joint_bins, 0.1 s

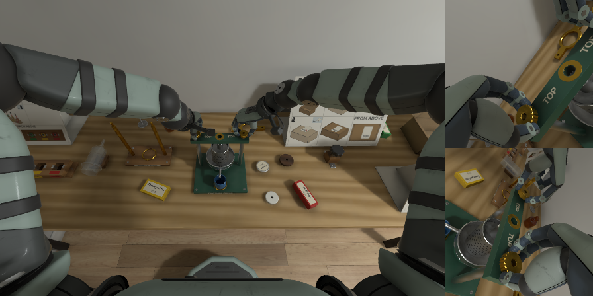R joints 127 23 35 94 7 -26 -73, 535 -73 214, 0 0 -100, 34 94 0, 21, tips 11 23 104, 21 56 105, 4 56 104, -8 34 51. L joints 134 13 40 110 39 8 -6, 533 87 215, -1 1 -100, -99 11 1, 21, tips 13 -22 104, 21 -54 105, 9 -56 105, -8 -34 52. Torso joints 820. Base. Head 0 54. Camera 128 -2 693, 59 0 -81, 0 -100 0

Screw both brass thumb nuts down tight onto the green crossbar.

133 125 132 141 146 158 169 18 128 126 129 127 129 129 128 129 129 128 128 127 124 142 126 121 106 109 76 18 127 132 131 128 125 130 128 126 130 128 128 127 128 128 128 128 128 128
